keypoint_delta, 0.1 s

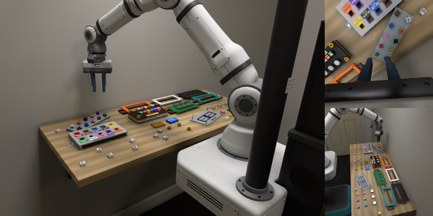R -255 345 1051, 0 100 0, -100 0 -6, 28. Camera 498, 1 37 93, 100 -3 0

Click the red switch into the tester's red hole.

R494509503497501496497500507
